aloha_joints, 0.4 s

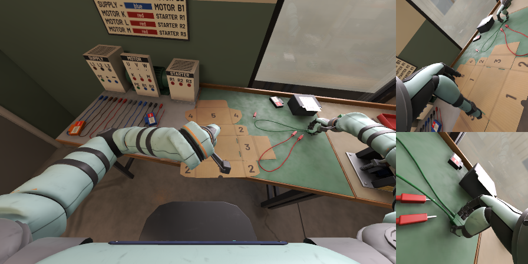R joints 42 69 -58 45 115 -35 -8, 525 -610 865, 0 0 -100, 99 -17 0, 26, tips 13 19 105, 17 58 106, 3 57 106. L joints 61 19 -59 133 78 -140 124, 335 -49 1052, 12 -6 -99, -90 41 -14, 60, tips 13 11 103, 13 -88 104, 5 -36 62. Torso joints 312. Base. Head 0 50. Camera 100 -3 1433, 59 0 -81, 0 -100 0
[1.065, 0.325, -1.022, 2.314, 1.362, -2.441, 2.162, 0.74, 0.013, 0.011, 0.103, 0.013, -0.088, 0.104, 0.005, -0.036, 0.062, 0.737, 1.206, -1.016, 0.792, 2.004, -0.610, -0.144, 0.32, 0.013, 0.019, 0.105, 0.017, 0.058, 0.106, 0.003, 0.057, 0.106, 0.312, 0.000, 0.000, 0.000, 0.001, 0.874]

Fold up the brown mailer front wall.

[1.065, 0.325, -1.022, 2.314, 1.363, -2.442, 2.163, 0.75, 0.013, 0.010, 0.103, 0.014, -0.089, 0.104, 0.006, -0.036, 0.062, 0.740, 1.220, -1.019, 0.809, 1.999, -0.613, -0.129, 0.37, 0.013, 0.017, 0.105, 0.017, 0.062, 0.106, 0.003, 0.062, 0.106, 0.312, 0.000, 0.000, 0.000, 0.001, 0.874]
